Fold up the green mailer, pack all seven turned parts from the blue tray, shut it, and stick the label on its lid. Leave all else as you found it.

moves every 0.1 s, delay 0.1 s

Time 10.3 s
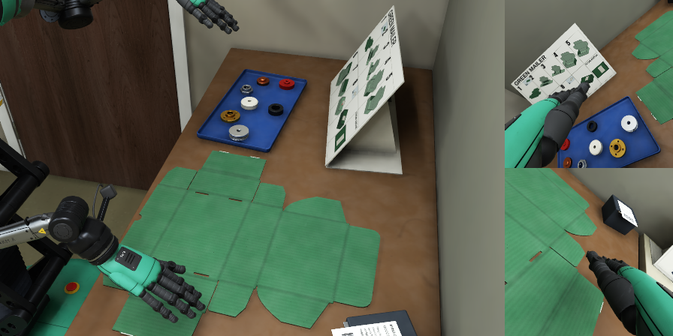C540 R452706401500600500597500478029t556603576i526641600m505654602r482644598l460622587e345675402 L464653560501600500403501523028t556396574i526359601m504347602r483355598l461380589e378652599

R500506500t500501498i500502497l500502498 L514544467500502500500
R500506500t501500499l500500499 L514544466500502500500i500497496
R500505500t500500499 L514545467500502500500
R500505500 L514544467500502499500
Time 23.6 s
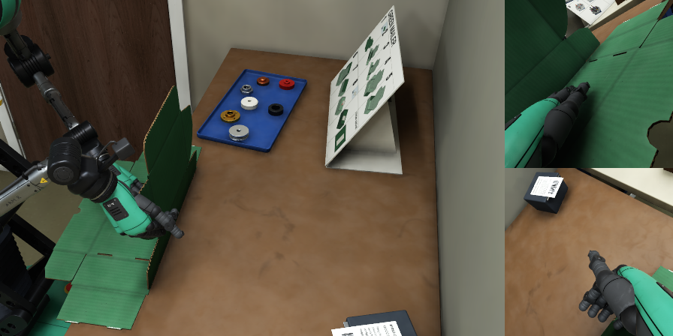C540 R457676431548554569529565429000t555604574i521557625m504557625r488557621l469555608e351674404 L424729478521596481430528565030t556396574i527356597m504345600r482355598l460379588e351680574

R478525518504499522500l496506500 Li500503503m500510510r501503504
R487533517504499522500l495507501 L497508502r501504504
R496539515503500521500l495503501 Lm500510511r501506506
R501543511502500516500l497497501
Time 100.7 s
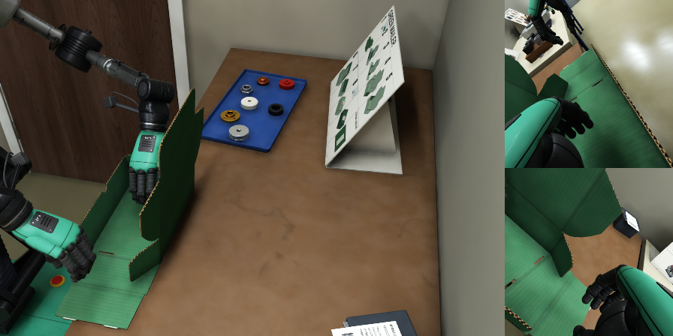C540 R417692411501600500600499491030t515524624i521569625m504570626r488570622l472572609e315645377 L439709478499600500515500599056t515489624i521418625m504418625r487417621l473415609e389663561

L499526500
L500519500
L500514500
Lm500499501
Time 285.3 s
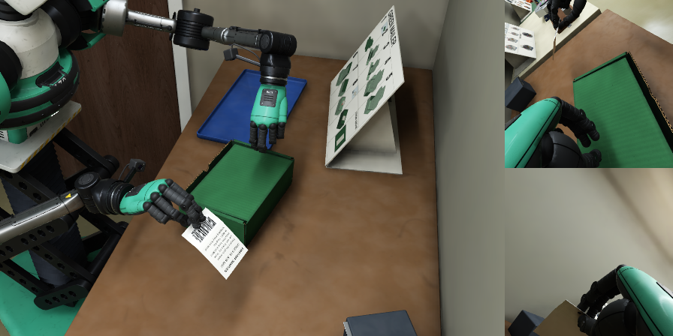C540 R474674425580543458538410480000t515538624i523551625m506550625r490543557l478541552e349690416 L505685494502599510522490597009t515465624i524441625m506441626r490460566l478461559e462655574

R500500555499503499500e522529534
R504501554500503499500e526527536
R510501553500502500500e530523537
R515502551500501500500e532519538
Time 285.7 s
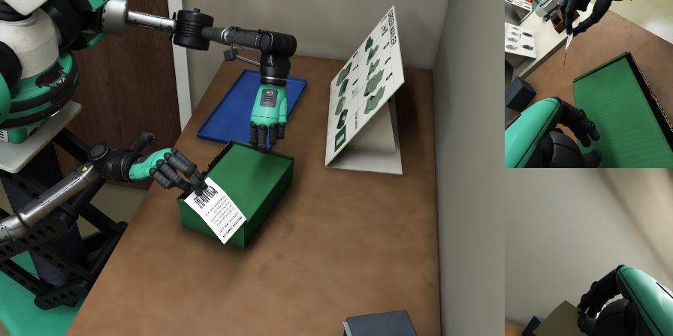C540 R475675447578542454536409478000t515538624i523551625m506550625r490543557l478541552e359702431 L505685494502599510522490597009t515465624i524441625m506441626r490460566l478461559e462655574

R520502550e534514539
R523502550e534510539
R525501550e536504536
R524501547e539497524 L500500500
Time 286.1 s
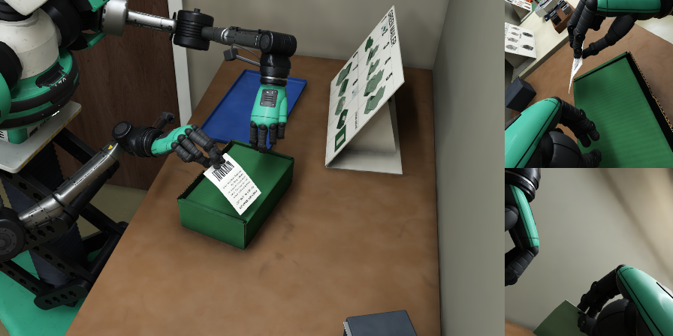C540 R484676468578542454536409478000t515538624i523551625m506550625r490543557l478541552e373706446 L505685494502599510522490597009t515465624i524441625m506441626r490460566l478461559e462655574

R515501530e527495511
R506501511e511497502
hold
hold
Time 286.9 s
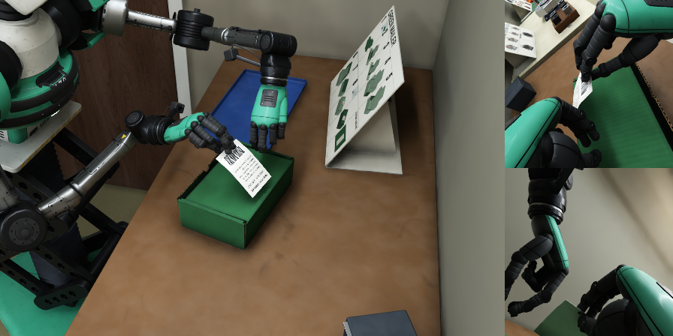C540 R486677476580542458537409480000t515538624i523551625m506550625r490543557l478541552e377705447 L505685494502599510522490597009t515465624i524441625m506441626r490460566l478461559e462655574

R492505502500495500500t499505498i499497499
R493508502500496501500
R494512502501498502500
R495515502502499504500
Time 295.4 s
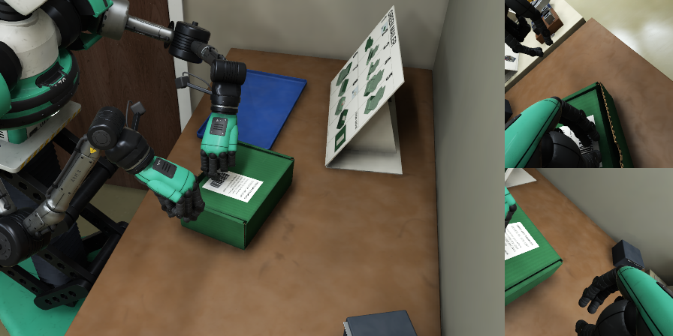C540 R466680431500600500599500486015t515531624i524562625m506562625r490540566l478539559e386694430 L478697483503599510522490597009t515466624i524442625m506442625r490460566l478461559e458666578

hold
L500504501i500498501m500498501
L500499501i500497501m500497501
L501491501
L501479501i500497501e504488499
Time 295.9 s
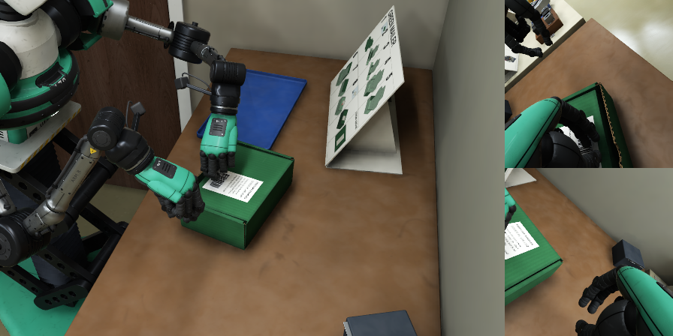C540 R466680431500600500599500486015t515531624i524562625m506562625r490540566l478539559e386694430 L478696483503599510522490597010t515466624i524441625m506441625r490460566l478461559e458665578

L504471505500497500500i500499500
L510474518499490500500i500501500m500501500
L519481532498483500500
L527487544497477499500
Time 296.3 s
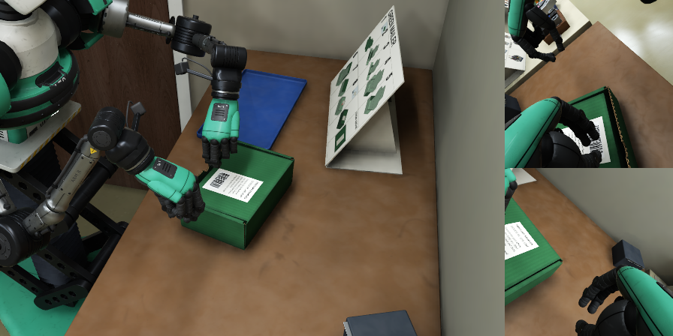C540 R466680431500600500599500486015t515531624i524562625m506562625r490540566l478539559e386694430 L481687488502600509514490599011t515466624i524440626m506440626r490460566l478461559e459661584

L530491550497473499500
L531492552498471500500
L531492552498471500500
L531492551497471499500e483489540
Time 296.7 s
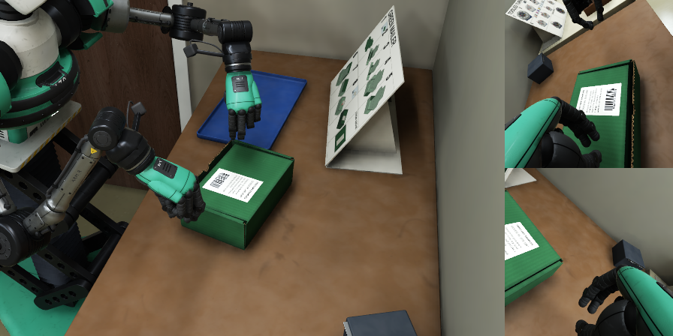C540 R466680431500600500599500486015t515531624i524562625m506562625r490540566l478539559e386694430 L493682508500600505475495597010t515466624i524441626m506441625r490460566l478461559e453659602

L531492552497472499500
L531492552497472499500
L527493544498476499500
L515496525499486499500
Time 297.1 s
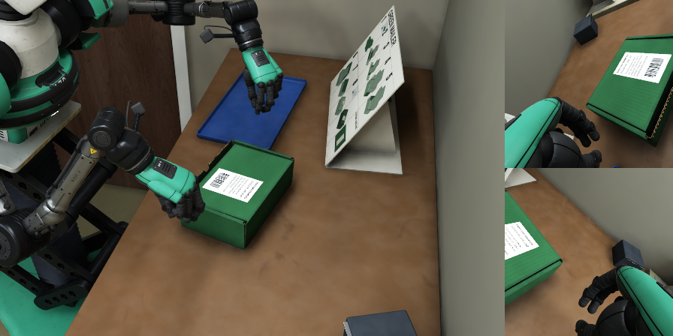C540 R466680431500600500599500486015t515531624i524562625m506562625r490540566l478539559e386694430 L506679529500600500439500580010t515466624i524441626m506441625r490460566l478461559e446655616

hold
hold
L500500499501500500500
hold
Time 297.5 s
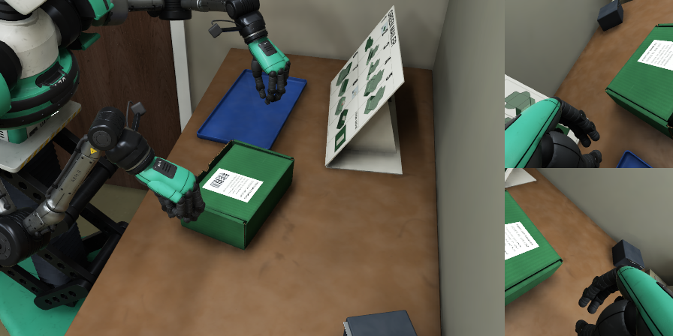C540 R466680431500600500599500486015t515531624i524562625m506562625r490540566l478539559e386694430 L509679533500600500433500575010t515466624i524441626m506441625r490460566l478461559e445655617

hold
R498499501
hold
hold
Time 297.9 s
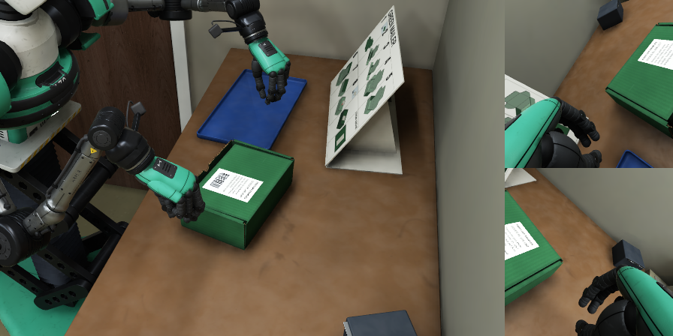C540 R466680431500600500599500486015t515531624i524562625m506562625r490540566l478539559e386694430 L509679533500600500433500574010t515466624i524441626m506441625r490460566l478461559e445655617

hold
R494495496t500497500i500503500m500504500 L498493504t500503501i500497500m500497500
R488490492t500491500i500509500m500509500e495496489 L497486509t500508501i500491500m500491500
R485487489t500486500i500514500m500514500e491492481 L496482511t500514500i500486500m500486500
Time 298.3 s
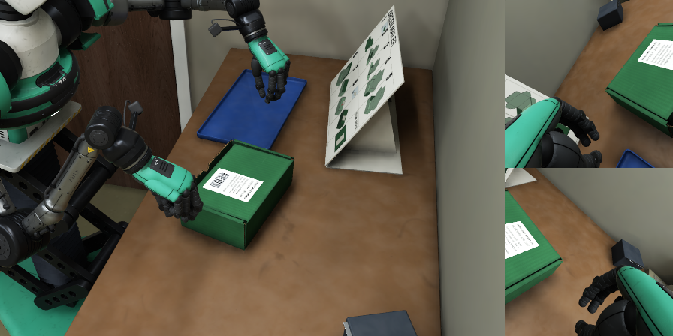C540 R463678430500600500599500486022t515528624i524565625m506566625r490540566l478539559e385693428 L508676534500600500433500575017t515469625i524437626m506437625r490460566l478461559e445654618

R484487489t500483500i500517500m500516500e488489477 L496483511t500517500i500484500m500483500
R485488489t500483500i500517500m500517500e487488478 L496484511t500518500i500483500m500483500
R486489490t500486500i500513500m500513500e488488480 L497485511t500516500i500484500m500484500
R491493494m500508500e492492487 L498490507
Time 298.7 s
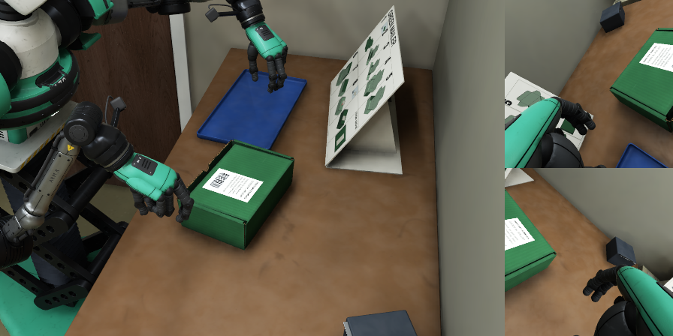C540 R457673426500600500599499486063t515508624i524586625m506586625r490540566l478539559e380689419 L507670539500600500433500574059t515490625i524416626m506416626r490460566l478461559e443651620

hold
hold
Lt500501500
hold
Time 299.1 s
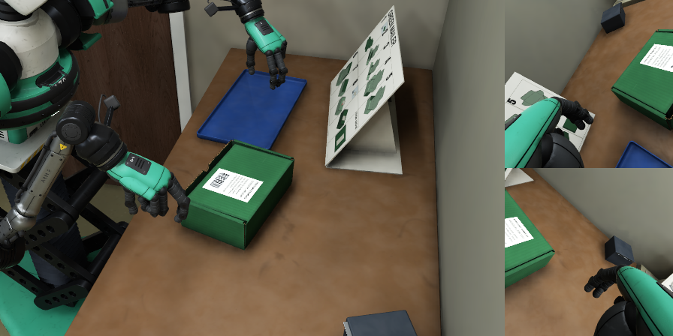C540 R456673425500600500599500486070t515504624i524589625m506589625r490540566l478539559e379688418 L507669540500600500433500575069t515495625i524411626m506411626r490460566l478461559e443651621

hold
hold
hold
hold
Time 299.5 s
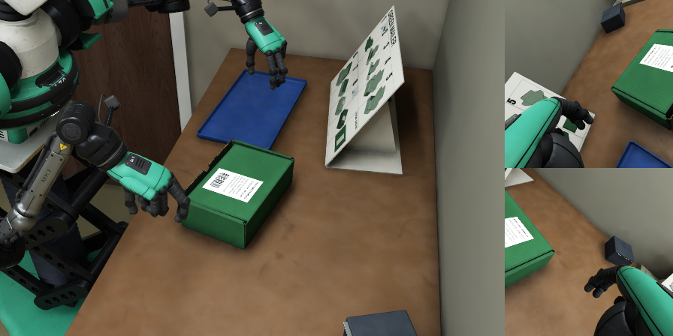C540 R456672425500600500599500486070t515504624i524589625m506589625r490540566l478539559e379688418 L506669540500600500433500575070t515496625i524411626m506411626r490460566l478461559e443651621

hold
hold
hold
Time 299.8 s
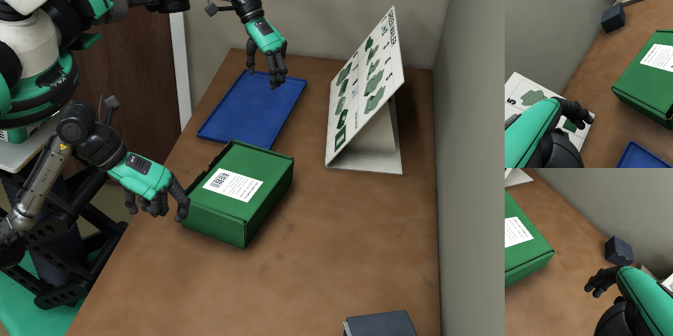C540 R456672425500600500599500486070t515504624i524589625m506589625r490540566l478539559e379688418 L506669540500600500433500575070t515496625i524411626m506411626r490460566l478461559e443651621

hold
L500499500
done
